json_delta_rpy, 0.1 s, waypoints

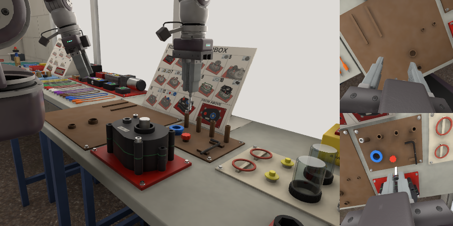R 482 -195 1047, 1 -1 -100, 1 -100 1, 11. L 374 192 1047, 24 -17 -95, -59 -80 -1, 57. Base. Camera 13 -607 1168, 66 69 -30, 73 -69 3

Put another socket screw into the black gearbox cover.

{"right": {"position": {"x": -49.2, "y": -19.1, "z": 4.8}, "rotation": {"roll": 0.3, "pitch": 0.6, "yaw": -0.1}, "grip": 0.00}, "left": {"position": {"x": 0.6, "y": 0.1, "z": 0.3}, "rotation": {"roll": -0.3, "pitch": 0.3, "yaw": 0.1}, "grip": 0.61}, "base": {"forward": 0.1, "left": 0.0, "turn_left": 0.0}}
